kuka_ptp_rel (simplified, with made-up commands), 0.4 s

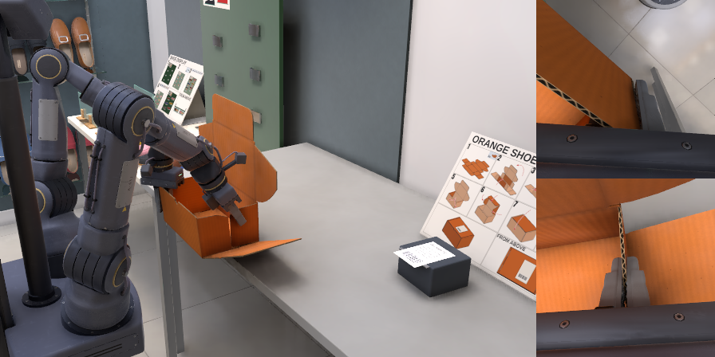R joints -38 15 -13 118 -50 40 64, 449 -123 78, 48 -7 -87, -11 -99 1, 2. L joints -50 16 -31 119 -12 54 -116, 347 121 42, 0 -2 -100, -59 81 -1, 18. Torso joints 346. Base. Camera -227 -1323 738, 50 78 -37, 84 -54 -1

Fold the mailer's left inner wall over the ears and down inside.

R: PTP_REL {A1 2.74, A2 -1.60, A3 2.05, A4 -3.02, A5 7.98, A6 3.14, A7 -9.00}
R: GRIP(36.9)
L: PTP_REL {A1 0.02, A2 0.05, A3 0.00, A4 0.05, A5 0.01, A6 -0.11, A7 -0.01}
L: GRIP(8.2)
